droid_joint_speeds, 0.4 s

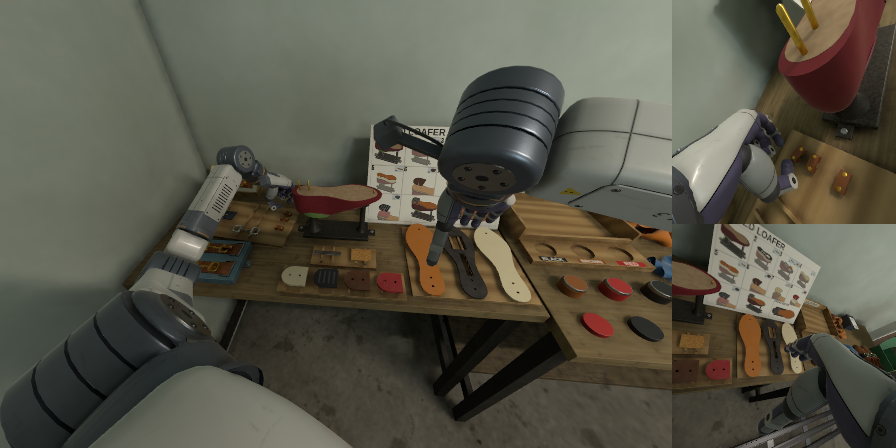R joints 110 7 -83 107 -105 100 -82, 444 83 263, 0 0 -100, 100 0 0, 96, tips 15 -12 123, 21 106 124, 4 106 125, -13 107 122, -28 104 102. L joints 15 52 19 82 61 -81 -26, 516 580 43, 0 0 -100, -99 15 0, 10, tips 18 -29 107, 18 -65 108, 7 -43 75, -10 -40 66, -21 -39 59. Torso joints 594. Base. Head 38 42. Camera 117 51 532, 59 46 -66, 61 -79 0

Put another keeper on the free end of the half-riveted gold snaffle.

[0.00, 0.00, 0.00, 0.00, 0.00, 0.00, 0.00, 0.00, 0.000, 0.000, 0.000, 0.000, 0.000, 0.000, 0.000, 0.000, 0.000, 0.000, 0.000, 0.000, 0.000, 0.000, 0.000, 0.02, -0.01, -0.02, -0.04, 0.01, 0.02, -0.04, 0.89, 0.000, 0.000, 0.000, 0.000, 0.000, 0.000, 0.000, 0.000, 0.000, 0.000, 0.000, 0.000, 0.000, 0.000, 0.000, 0.000, 0.000, 0.000, 0.000, 0.00, 0.00]
